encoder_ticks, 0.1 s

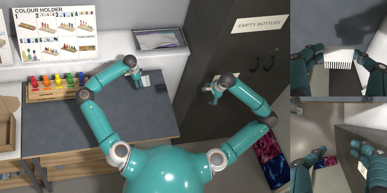R joints 140 85 -58 113 114 -107 53, 451 -220 222, 25 6 -97, 94 22 25, 53, tips 0 -36 145, 12 34 147, -12 34 147. L joints 128 70 -75 90 -73 78 59, 611 139 85, 17 -31 -93, 98 17 12, 65, tips 0 41 145, 12 -41 147, -12 -41 147. Torso joints 272. Base. Camera -460 240 1526, 56 -8 -83, 3 -99 11
3646,3016,1388,3335,3341,826,2655,53,0,-36,145,12,34,147,-12,34,147,3509,2843,1199,3072,1219,2936,2714,65,0,41,145,12,-41,147,-12,-41,147,272,0,0,2048

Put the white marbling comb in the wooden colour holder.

3646,3016,1388,3335,3340,826,2655,53,0,-35,145,12,34,147,-12,34,147,3482,2897,1232,3116,1230,2889,2628,50,0,27,143,12,-30,146,-12,-29,145,272,0,0,2048
